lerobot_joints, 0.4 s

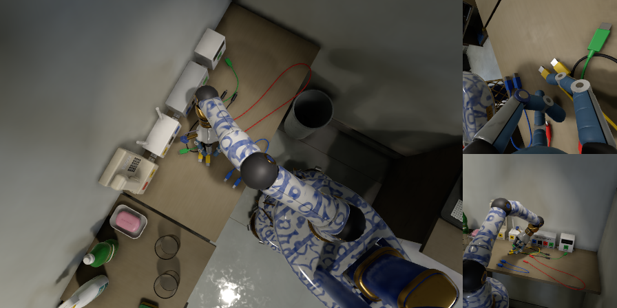R joints -25 57 -30 77 -131 -89 -157, 496 176 45, -48 41 -78, 59 -50 -63, 31, tips 0 28 100, 18 10 147, -18 10 147. Torso joints 529. Base. Camera 332 203 1360, 9 -7 -99, -64 -77 -1
{"j1.pos": -25.4, "j2.pos": 57.1, "j3.pos": -30.3, "j4.pos": 77.3, "j5.pos": -130.9, "j6.pos": -89.4, "j7.pos": -157.5, "grip.pos": 22, "thumb_x.pos": 0.0, "thumb_y.pos": 27.8, "thumb_z.pos": 99.8, "index_x.pos": 18.2, "index_y.pos": 10.3, "index_z.pos": 146.9, "middle_x.pos": -18.5, "middle_y.pos": 10.4, "middle_z.pos": 146.7, "t1.pos": 529.5, "forward.pos": 0.0, "left.pos": 0.0, "turn_left.pos": 0.0}

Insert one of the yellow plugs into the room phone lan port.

{"j1.pos": -28.3, "j2.pos": 58.1, "j3.pos": -30.1, "j4.pos": 80.0, "j5.pos": -130.7, "j6.pos": -82.8, "j7.pos": -158.3, "grip.pos": 22, "thumb_x.pos": 0.0, "thumb_y.pos": 27.8, "thumb_z.pos": 101.9, "index_x.pos": 18.8, "index_y.pos": 11.7, "index_z.pos": 147.4, "middle_x.pos": -18.4, "middle_y.pos": 10.1, "middle_z.pos": 147.0, "t1.pos": 529.3, "forward.pos": -0.1, "left.pos": 0.0, "turn_left.pos": 0.0}
